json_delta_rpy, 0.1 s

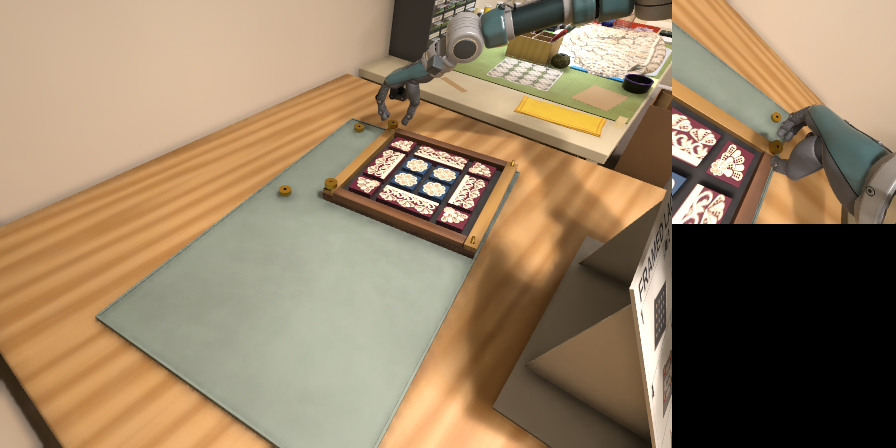R 564 -499 65, 4 0 -100, 98 -17 4, 32, tips 15 23 124, 24 71 126, 7 71 125, -10 40 66, -21 39 59. Base. Camera 407 396 522, 23 -71 -66, -94 -34 3

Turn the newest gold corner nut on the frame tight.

{"arm": {"position": {"x": 0.0, "y": -0.5, "z": 0.0}, "rotation": {"roll": 0.1, "pitch": 0.1, "yaw": 5.0}}}
